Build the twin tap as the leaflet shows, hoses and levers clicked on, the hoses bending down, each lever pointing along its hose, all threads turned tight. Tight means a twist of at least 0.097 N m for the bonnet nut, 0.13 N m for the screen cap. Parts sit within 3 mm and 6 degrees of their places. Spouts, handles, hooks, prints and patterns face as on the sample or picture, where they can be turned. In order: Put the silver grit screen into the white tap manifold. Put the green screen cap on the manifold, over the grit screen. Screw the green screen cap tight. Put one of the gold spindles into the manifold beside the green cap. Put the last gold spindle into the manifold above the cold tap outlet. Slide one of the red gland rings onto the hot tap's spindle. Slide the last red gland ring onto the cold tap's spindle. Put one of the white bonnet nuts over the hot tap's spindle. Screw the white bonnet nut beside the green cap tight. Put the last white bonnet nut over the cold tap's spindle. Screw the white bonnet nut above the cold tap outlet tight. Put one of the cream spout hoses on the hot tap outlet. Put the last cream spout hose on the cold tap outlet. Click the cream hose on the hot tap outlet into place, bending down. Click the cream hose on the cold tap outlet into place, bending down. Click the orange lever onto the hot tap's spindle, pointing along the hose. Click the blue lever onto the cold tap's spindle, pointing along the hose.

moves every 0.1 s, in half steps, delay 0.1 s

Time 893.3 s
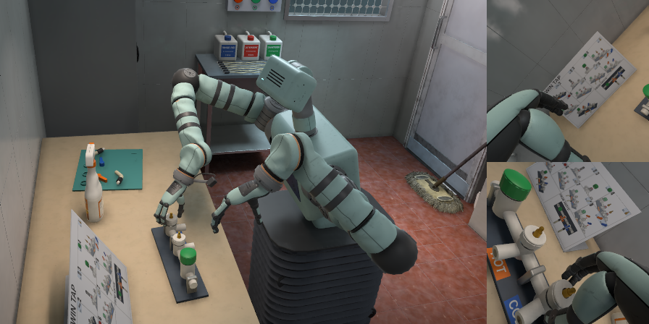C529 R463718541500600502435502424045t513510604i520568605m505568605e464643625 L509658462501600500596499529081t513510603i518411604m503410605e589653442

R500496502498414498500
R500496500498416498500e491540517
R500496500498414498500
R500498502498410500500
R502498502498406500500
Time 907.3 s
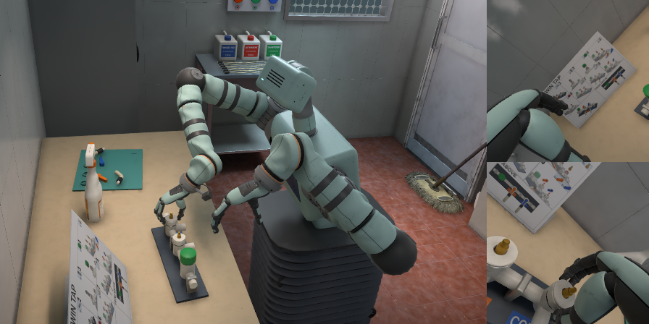C529 R463718541500600500401500485032t505517604i521561605m506563605e469635606 L509658462501600500596499529081t513510603i518411604m503410605e589653442

Rt504492500i499507500m500507500
Rt505494501i499505500m499504500
Rt504498501
hold
Rt502501500
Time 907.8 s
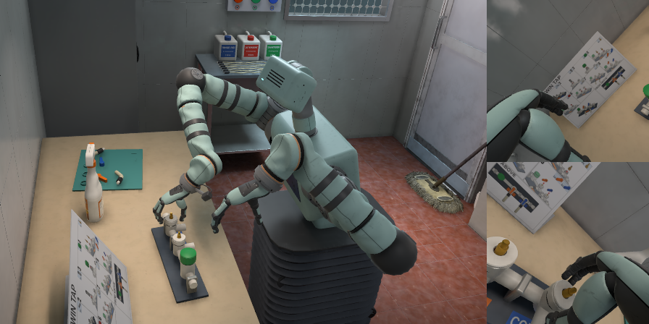C529 R463718541500600500401500485046t511509605i520569605m505569605e469635606 L509658462501600500596499529081t513510603i518411604m503410605e589653442

hold
Rt501500500
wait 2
R502492504
R502484504
R502470502
R500456504t500501500
R493448515500502500500
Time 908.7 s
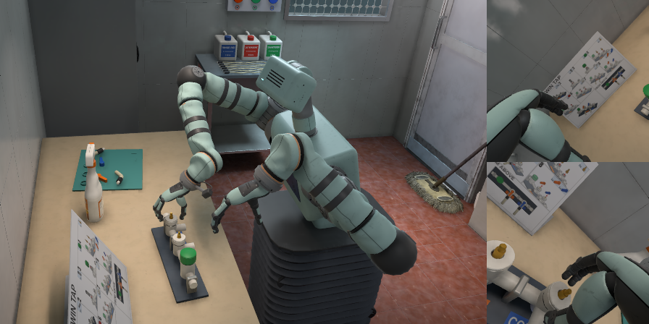C529 R463715541500600500401500485046t513510604i520569605m505569605e470633607 L509658462501600500596499529081t513510603i518411604m503410605e589653442

R484446527500506500500
R470458547500508500500t500505500i500497500m500498500
R457474564502512500500t500502500i500498500
R448486577502516500500t500504500i500497500m500498500
R443494585502516502500t501511499i499494500m500494499
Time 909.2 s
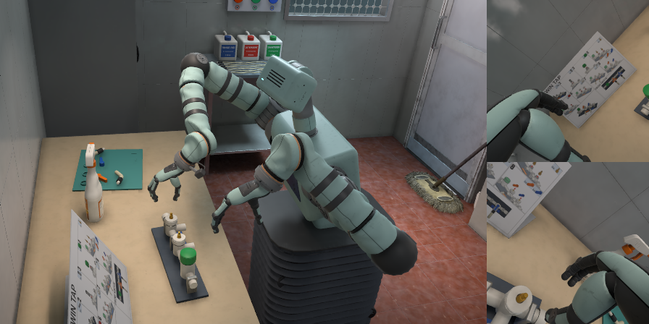C529 R456704550500600500400500491042t513513605i520567605m505567605e471627619 L509658462501600500596499529081t513510603i518411604m503410605e589653442

R441498589502516502500t500502500i500499500m500499500
R441498589504516500500t500507499i500496500m500495500
R441496587504516500500t499497500i501500500m500499500
R441498587502518502500t500498500i500498500m500498500
R443500587502518502500
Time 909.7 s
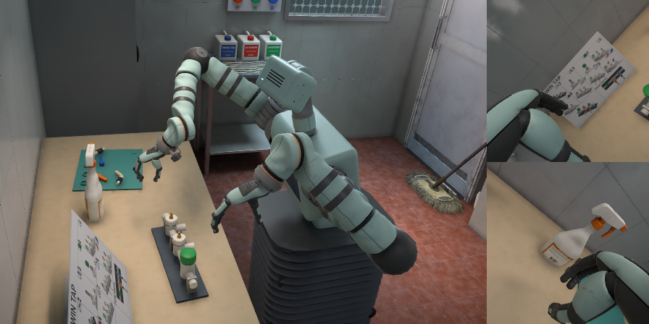C529 R440703574501600502400501507030t513519604i520562605m505562605e471629640 L509658462501600500596499529081t513510603i518411604m503410605e589653442

R443500589502516500500i500501500m500501500
R441502587502516500500t500504500i500499500m500499500
R441504587502518500500t500500501
R441506587504516500500t500499500i500499500m500499500
R443508587504516502500
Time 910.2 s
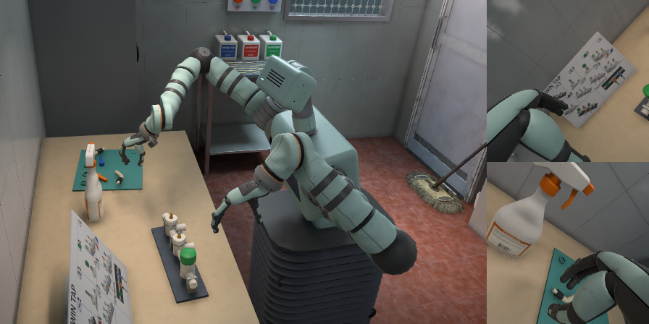C529 R423705598502600503403501523030t513519604i520562605m505562605e474635656 L509658462501600500596499529081t513510603i518411604m503410605e589653442

R443508587502516502500t500499500e504518522
R441508585502516500500e503512516
R441508585502516500500
R443508587502518502500
R443508587502518502500
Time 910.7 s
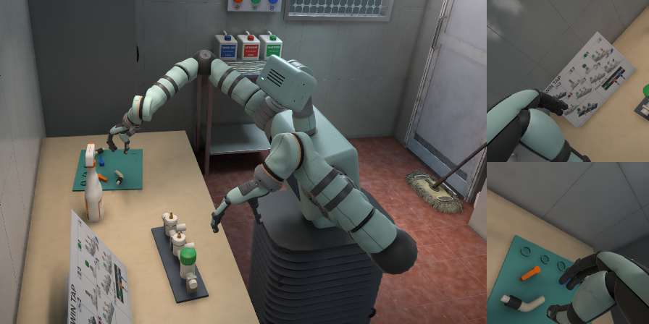C529 R406707621503600505407501537032t513517605i520561605m505562605e476639663 L509658462500600500596499529081t513510603i518411604m503410605e589652442

R443508585502516500500
R441508585502516500500
R441508583502516502500
R443508581502516502500
R445510581502516502500
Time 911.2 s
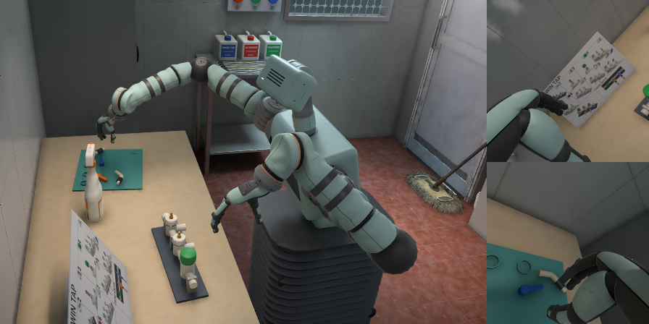C529 R390711645505600506415501552032t513517605i520561605m505562605e473646663 L509658462501600500596499529081t513510603i518411604m503410605e589653442

R454518568502512502500
R464526551502510500500
R476530530
R489534515502504502500
R496526504
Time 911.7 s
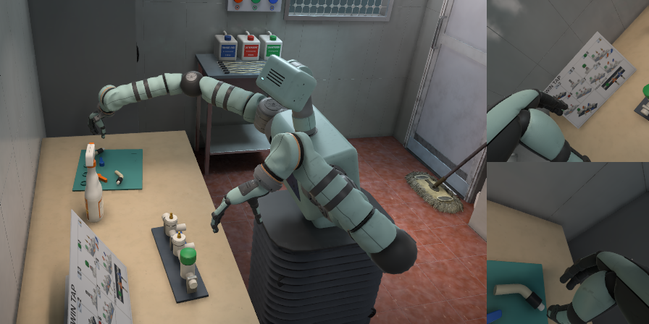C529 R378717662507600507421501561032t513517605i520561605m505562605e467657656 L509658462501600500596499529081t513510603i518411604m503410605e589653442

R502516500
hold
hold
hold
hold
hold
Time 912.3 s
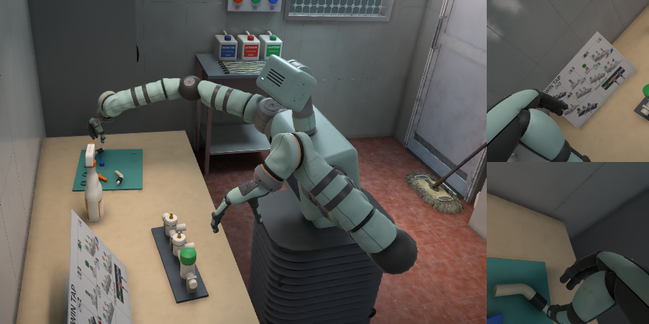C529 R377722663506600508421500562032t513517605i520561605m505562605e466660655 L509658462501600500596499529081t513510603i518411604m503410605e589653442

R504498498e495498490
hold
R504496498
hold
hold
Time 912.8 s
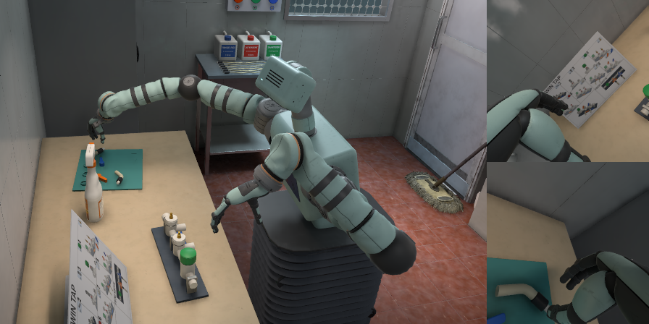C529 R377722662506600508421500562032t513517605i520561605m505562605e466659654 L509658462501600500596499529081t513510603i518411604m503410605e589653442

R502504502500498500500
R502514502
R502526502500498500500
R504536502
R504540502
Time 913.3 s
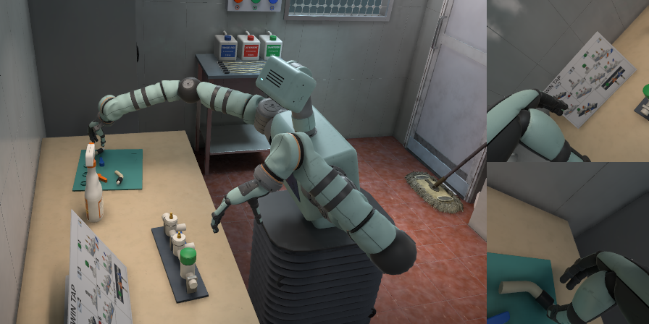C529 R377727663506600508421500561032t513517605i520561605m505562605e465661654 L509658462501600500596499529081t513510603i518411604m503410605e589653442

R504538502
R502526500
R504514500
R504504500
hold
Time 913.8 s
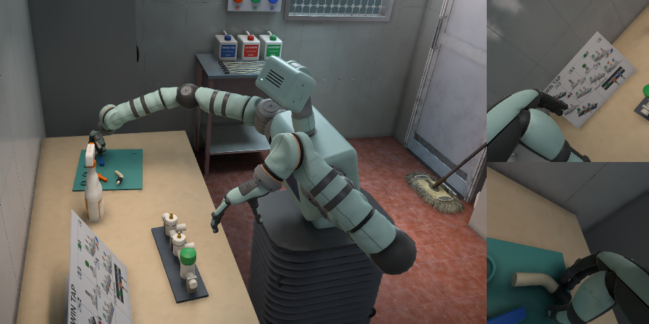C529 R377735663506600508420500561032t513517605i520561605m505562605e464667652 L509658462501600500596499529081t513510603i518411604m503410605e589653442

hold
Rt500503500i500498500m500498500
Rt500506500i500496500m500496500
Ri500496500m500496500
Rt500505500i500496500m500496500
Rt500505500i500496500m500496500
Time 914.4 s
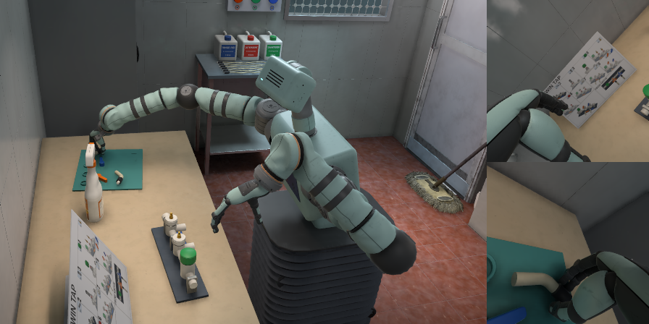C529 R377735663506600508420500561023t513522605i520558605m505558605e464667652 L509658462501600500596499529081t513510603i518411604m503410605e589653442

Rt500504500i500496500m500496500
Rt500505500i500496500m500496500
Rt500503500i500496500m500496500
Rt500503499i500499500m500499500
Rt501510497i499497499m500497499
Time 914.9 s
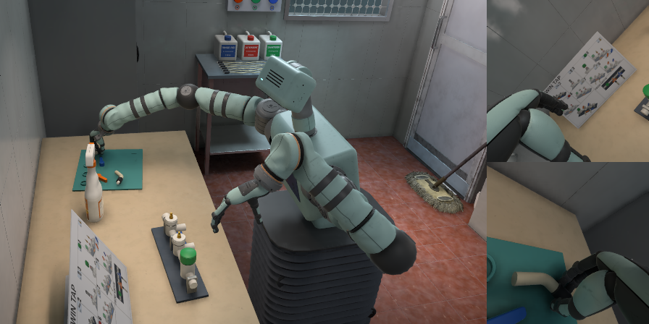C529 R377735663506600508420500561015t513525605i520553606m505553605e464667652 L509658462501600500596499529081t513510603i518411604m503410605e589653442

Rt501517494i499494498m500494497
Rt501517493i499492497m500492496
Rt501517494i499491497m499491496
hold
hold
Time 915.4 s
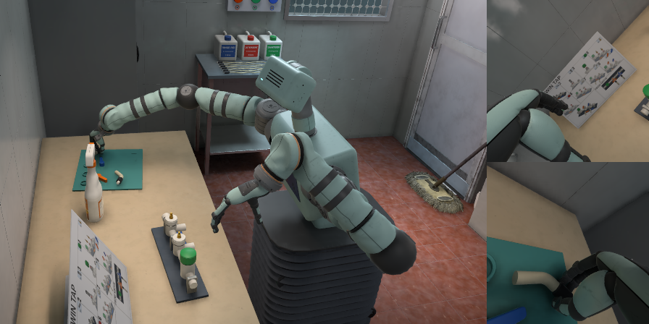C529 R377735663506600508420500561012t513528604i520553605m505553605e464667652 L509658462501600500596499529081t513510603i518411604m503410605e589653442

R504492500
R504486500
R504474500
R504462500
R508450495500498502500
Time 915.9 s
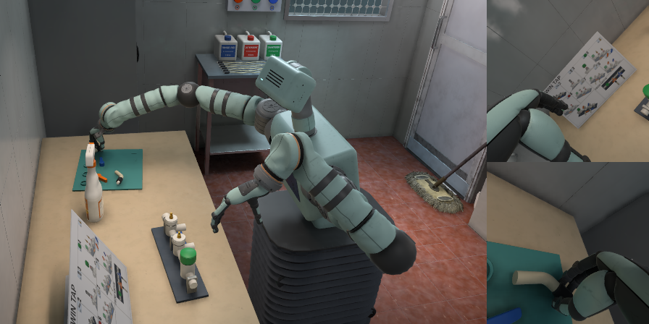C529 R377731663506600508420500561012t513528604i520553605m505553605e465665653 L509658462501600500596499529081t513510603i518411604m503410605e589653442

R513444489500494502500
R522442480502488502500e518448521
R534444469503482506500e525444532
R546452454503474508500
R555460441503468510500
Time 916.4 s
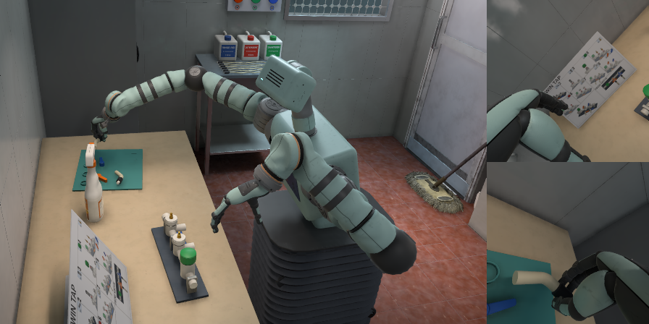C529 R382717657501599510414495551012t513528604i520553605m505553605e470652660 L509658462501600500596499529081t513510603i518411604m503410605e589653442

R564472430503462512500
R572480424503456514500
R577484419501454514500
R577486419499454514500
R577486419497454514500
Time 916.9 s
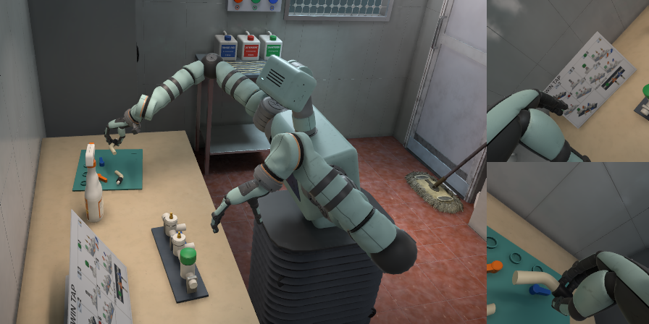C529 R401711637483598510403482514012t513528604i520553605m505553605e482645674 L509658462501600500596499529081t513510603i518411604m503410605e589653442

R578486421497454514500
R576488421495454514500
R575488419493452513500e519502516
R576490421493452513500e513502509
R576492421493454513500e506504505
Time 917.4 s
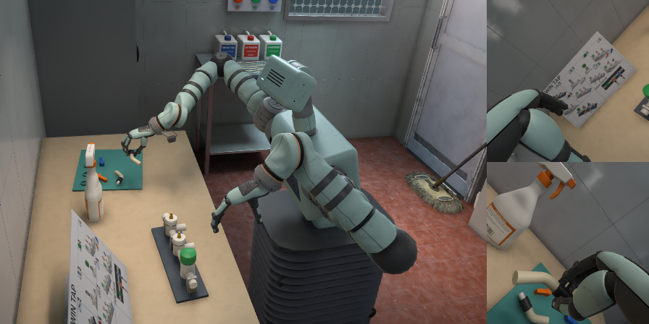C529 R421708614468595496409468473012t513528604i520553605m505553605e490646682 L509658462501600500596499529081t513510603i518411604m503410605e589653442

R576494421491452513500e502506504
R574496421489452511500
R574498421487452511500
R574502421487452511500
R574502421487452509500
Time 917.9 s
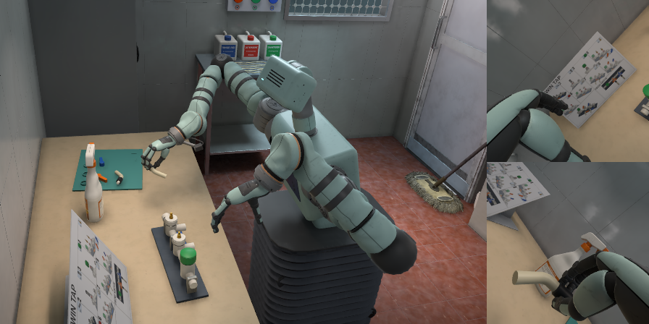C529 R441707592463589472433454441012t513528604i520553605m505553605e491647683 L509658462501600500596499529081t513510603i518411604m503410605e589653442

R574502421487452507500
R574502421484452505500e462522473
R572502422484452505500
R572500422484452505500
R572502422484452503500
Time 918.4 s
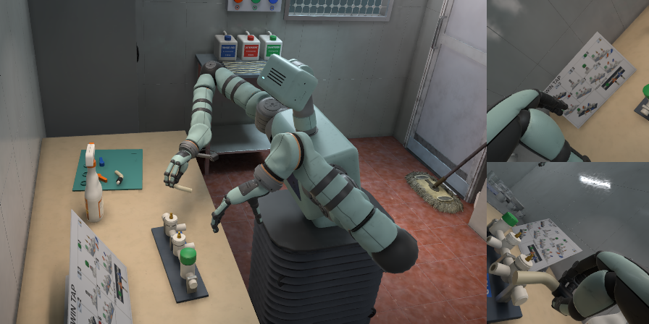C529 R461707569475581447467442426012t513528604i520553605m505553605e482653678 L509658462501600500596499529081t513510603i518411604m503410605e589652442

R569502420484452501500
R569502420482452500500e456574450
R569500420482452500500e459588445
R569502420484452499500e469610440
R562506424484456497500e485632439
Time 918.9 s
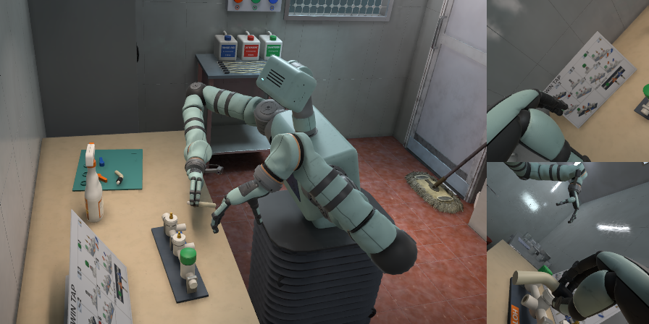C529 R481708547503572430502430428012t513528604i520553605m505553605e471670665 L509658462501600500596499529081t513510603i518411604m503410605e589653442

R553510433486462495500e503646440
R537518445490470495500i498491497m500492497e519640442
R526522456490476497500
R511534467494484499500
R500542478496492498500
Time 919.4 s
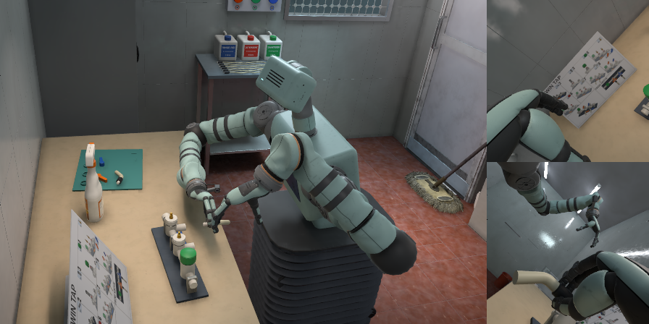C529 R493713531527564428520423439012t513528604i519553605m505553605e472703650 L509658462501600500596499529081t513510603i518411604m503410605e589653442

R491544489498496498500
R488540495
R488534497
R490526497
R494518499
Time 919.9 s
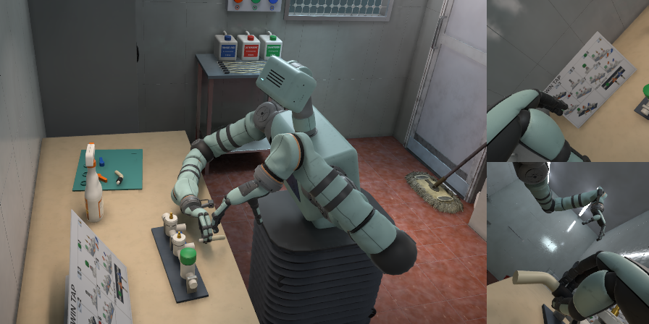C529 R490725528530563428521422441012t513528604i519553605m505553605e478716644 L509658462501600500596499529081t513510603i518411604m503410605e589653442

R496510500
hold
hold
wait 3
R500498504
hold
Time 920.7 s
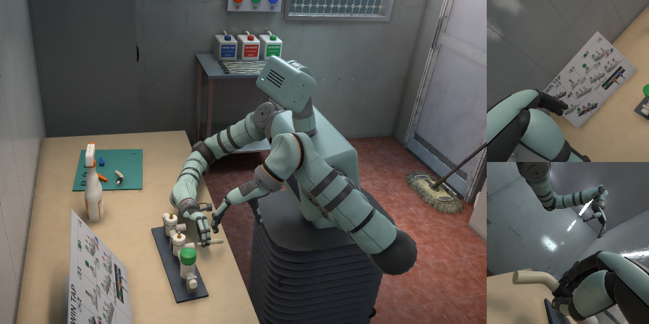C529 R489727527529563428521422441012t513528604i519553605m505553605e479718644 L509658462501600500596499529081t513510603i518411604m503410605e589653442

R500496504
hold
hold
hold
R498500500498496500500
R496500498498492498500
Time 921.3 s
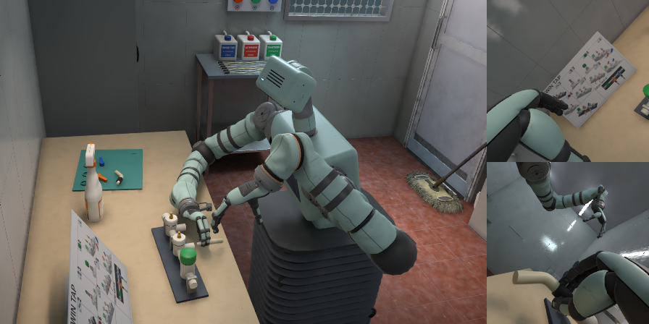C529 R489727528530563428522422441012t513528604i519553605m505553605e480718644 L509658462501600500596499529081t513510603i518411604m503410605e589653442

R494498499498492498500
R492498499
R492498497500498500500
R494496497
R492496499
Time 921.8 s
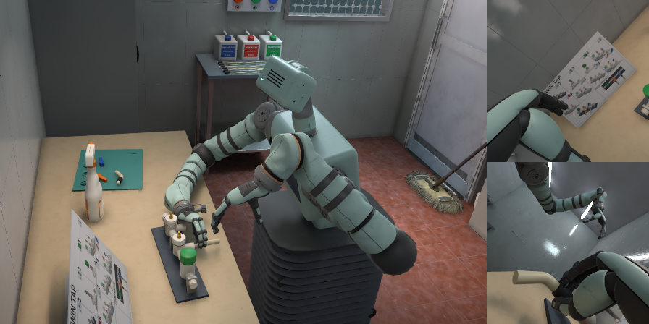C529 R487728527534562429524421443012t513528604i519553605m505553605e480719641 L509658462501600500596499529081t513510603i518411604m503410605e589653442

R492496499
R492496499t501516495
R494498501
hold
R500496502
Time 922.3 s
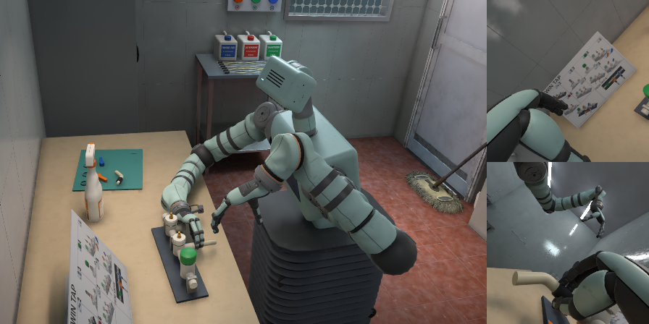C529 R484728526534562429524421443012t513528604i519553605m505553605e479719639 L509658462501600500596499529081t513510603i518411604m503410605e589653442

hold
hold
Rt500508498i500495499m500496499
Rt500501500i500500501m500499500
Rt500499500i500501500m500501500
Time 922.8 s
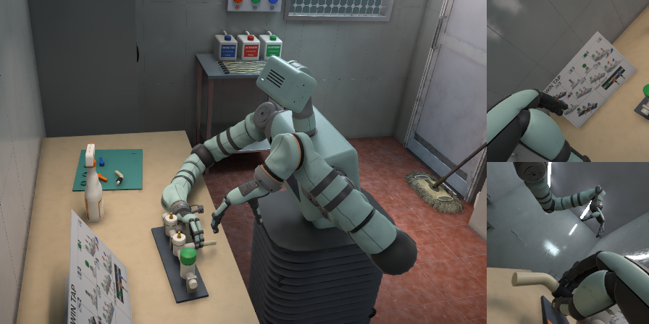C529 R484728526534562429523421443013t512527605i520553605m505553605e479719639 L509658462501600500596499529081t513510603i518411604m503410605e589653442

R500498502t500499500i500502500m500502500
Rt500499499i500502499m500502499
Rt500498500i500503500m500503500
Rt500493500i500506500m500506500
Ri500505500m500505500
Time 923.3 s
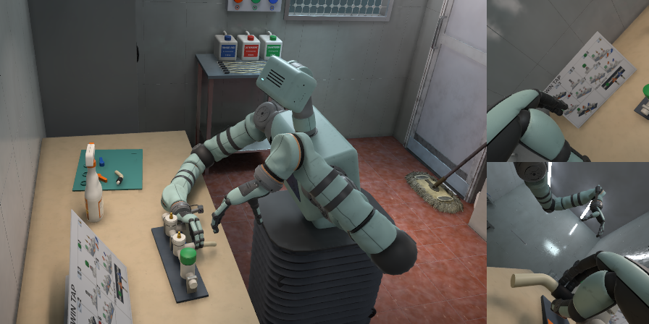C529 R484728526533562429524421443020t512524605i520556605m505557605e479719640 L509658462501600500596499529081t513510603i518411604m503410605e589653442

Rm500503500
hold
hold
hold
hold
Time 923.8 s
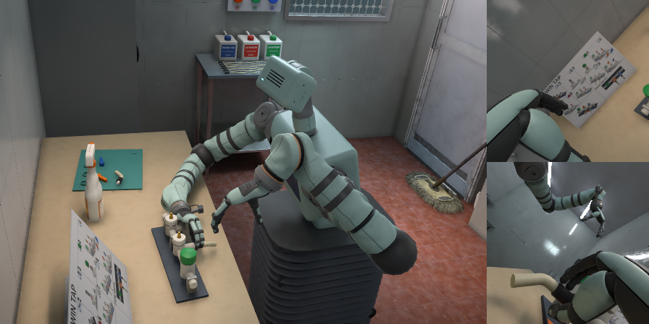C529 R484728526533562429524421443029t512518605i520561605m505561605e479719640 L509658462501600500596499529081t513510603i518411604m503410605e589653442

hold
R500494504
R499490508
R499482514
R500474518
R500462522
R500450524
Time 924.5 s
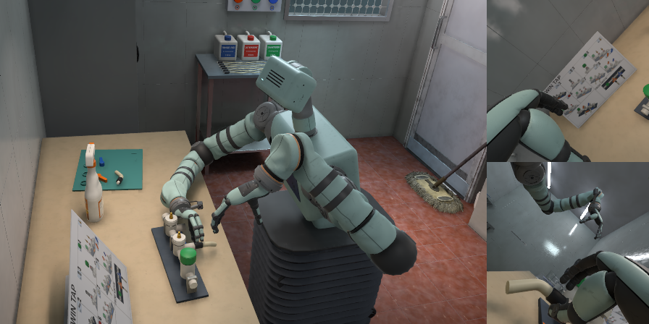C529 R484725528534562429524421443030t512518605i520561605m505561605e478717642 L509658462501600500596499529081t513510603i518411604m503410605e589653442

R496442526500504500500
R492438529502508500500
R485442535506516501500
R477450542510524503500
R464462551514532503500
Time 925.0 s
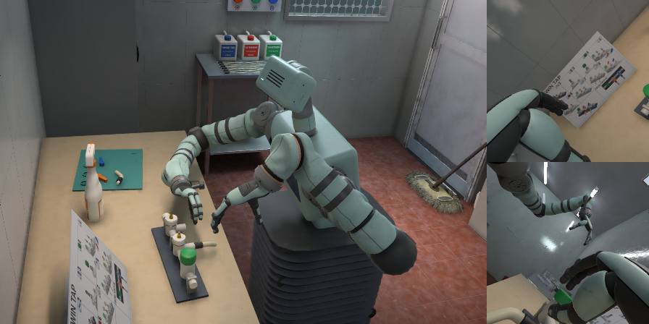C529 R481710536528564429520423439030t512518605i520561605m505561605e474706652 L509658462501600500596499529081t513510603i518411604m503410605e589653442

R455476558518538502500t501499500m500501500
R449486563522542500500
R445492565522546498500i500501500
R440494571522550498500t500499500
R432494576524552496500
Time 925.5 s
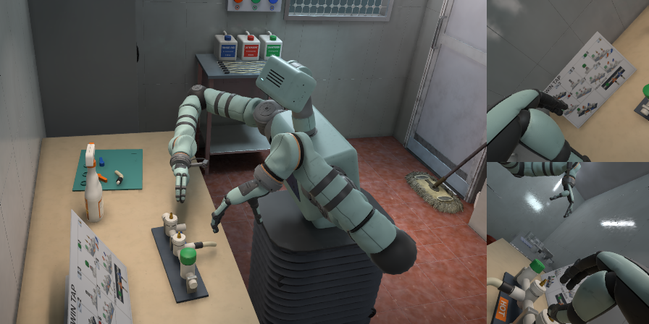C529 R467705551502576436495436424031t513518605i520561605m505562605e472668667 L509658462501600500596499529081t513510603i518411604m503410605e589653442

R428498576525554492500
R430504576525554490500
R428506576525554488500
R428508576523554486500e519446488
R430510574521554484500e511466489
